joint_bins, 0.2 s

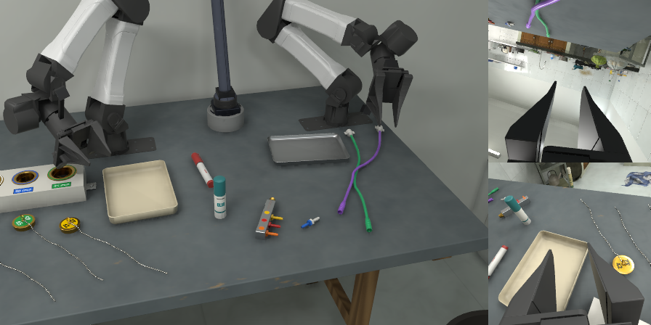R joints -54 -23 151 46 29 98, 294 -335 948, 74 47 -48, 52 -85 -1, 47. L joints -42 -59 160 23 38 -25, 278 329 930, 90 -25 -35, 25 97 -5, 35. Camera 1262 -276 1537, -81 21 -55, 25 97 1

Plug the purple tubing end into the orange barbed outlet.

165 108 104 144 147 132 160 139 155 120 111 139 136 119
